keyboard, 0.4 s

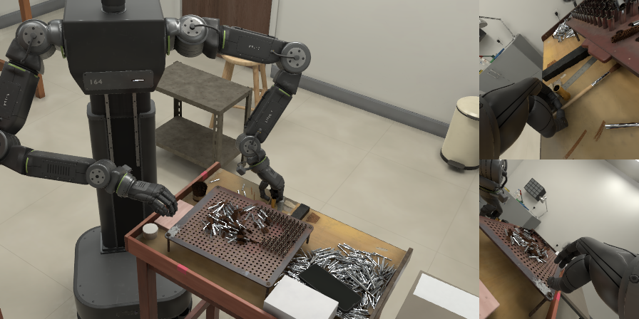R -131 979 1104, 56 82 -15, 79 -58 -22, 26, tips 13 20 104, 17 59 105, 3 58 105, -10 59 102, -23 61 92. L 167 1101 1306, -2 100 -7, -94 0 33, 0, tips 14 -30 90, 16 -44 92, 5 -36 63, -9 -33 55, -18 -33 50. Camera 1098, 4 59 81, 100 -6 0

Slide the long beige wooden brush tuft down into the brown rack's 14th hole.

L> r7 w1 thumb 0 -2 -1 index 1 1 -1 middle -1 0 -4 ring 0 0 -3 little 1 -1 -2
